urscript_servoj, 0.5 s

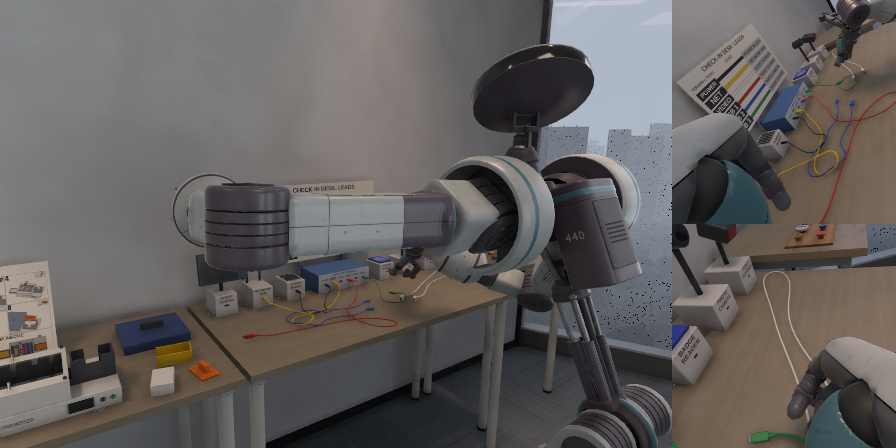R joints 53 31 -34 109 5 -104 137, 765 -239 895, 60 22 -77, 1 -96 -28, 25, tips 24 26 134, 25 88 135, 8 54 93. L joints 58 95 -38 108 -55 49 129, 595 481 1088, 16 -10 -98, -60 78 -18, 10, tips 22 -37 154, 23 -79 155, 9 -55 93. Torso joints 481. Base. Camera -472 917 1425, 81 -55 -18, -56 -83 0
servoj([0.9171, 0.5395, -0.6013, 1.9092, 0.0901, -1.8084, 2.3890]) # right
rq_move(201) # right
set_thumb([0.024, 0.026, 0.134]) # right
set_index([0.025, 0.088, 0.135]) # right
set_middle([0.008, 0.054, 0.093]) # right
servoj([1.0106, 1.6505, -0.6643, 1.8892, -0.9588, 0.8476, 2.2447]) # left
rq_move(234) # left
set_thumb([0.022, -0.037, 0.154]) # left
set_index([0.023, -0.079, 0.155]) # left
set_middle([0.009, -0.055, 0.093]) # left
set_torso([0.481])
set_base([0.000, 0.000, 0.0000])

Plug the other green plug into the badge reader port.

servoj([0.9528, 0.5483, -0.7987, 1.8342, -0.1037, -1.7927, 2.3215]) # right
rq_move(230) # right
set_thumb([0.024, 0.032, 0.132]) # right
set_index([0.026, 0.077, 0.133]) # right
set_middle([0.008, 0.055, 0.092]) # right
servoj([1.0110, 1.6523, -0.6648, 1.8902, -0.9564, 0.8458, 2.2433]) # left
rq_move(235) # left
set_index([0.022, -0.079, 0.155]) # left
set_base([0.000, 0.000, 0.0003])
